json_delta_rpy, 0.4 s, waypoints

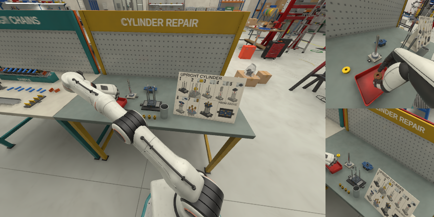R 729 420 77, 38 11 -92, 25 -97 -1, 17, tips 22 40 176, 22 93 178, 10 63 91, -14 60 81, -31 59 74. Base. Camera 23 146 589, 72 -11 -69, -16 -99 0

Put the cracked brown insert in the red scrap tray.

{"arm": {"position": {"x": -0.2, "y": -0.6, "z": -23.5}, "grip": 0.01, "thumb": {"thumb_x": 0.4, "thumb_y": 5.3, "thumb_z": -0.9}, "index": {"index_x": 0.0, "index_y": -5.0, "index_z": -1.0}, "middle": {"middle_x": 0.0, "middle_y": 0.1, "middle_z": 0.9}, "ring": {"ring_x": -0.2, "ring_y": -0.2, "ring_z": 0.4}, "little": {"little_x": 0.6, "little_y": -0.1, "little_z": 0.6}}, "base": {"forward": 0.1, "left": -0.1, "turn_left": 0.0}}
